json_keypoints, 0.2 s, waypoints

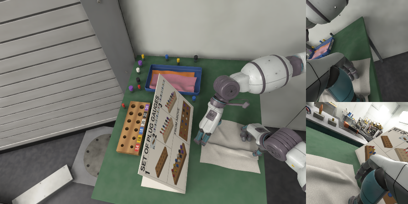R 884 34 26, 7 13 -99, 57 81 14, 53, tips 23 21 154, 30 95 154, 6 95 154. L 696 67 26, 6 16 -98, -28 95 14, 52, tips 22 -21 153, 29 -91 154, 6 -95 155. Base. Camera 968 414 945, 17 -51 -84, -98 -11 -14
{"right": {"points": [876.1, 19.3, 145.2, 863.4, 4.6, 21.2, 904.9, 64.1, 31.6], "thumb": [22.8, 21.5, 153.9], "index": [29.5, 95.3, 154.5], "middle": [5.6, 95.0, 154.5]}, "left": {"points": [688.5, 46.9, 143.7, 685.5, 100.6, 30.6, 705.8, 32.5, 20.5], "thumb": [21.6, -20.8, 153.2], "index": [29.4, -90.8, 154.1], "middle": [6.1, -94.9, 154.5]}, "base": [0.0, 0.0, 0.000]}

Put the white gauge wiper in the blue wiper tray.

{"right": {"points": [879.4, 8.0, 139.1, 866.8, -6.0, 15.0, 908.5, 53.7, 25.9], "thumb": [21.1, 21.3, 153.2], "index": [29.8, 96.0, 154.7], "middle": [5.6, 94.9, 154.7]}, "left": {"points": [690.8, 30.0, 139.6, 687.3, 85.6, 27.1, 708.2, 15.3, 16.1], "thumb": [22.1, -21.1, 153.0], "index": [29.7, -96.1, 154.5], "middle": [6.1, -95.1, 154.3]}, "base": [0.0, -0.1, 0.000]}
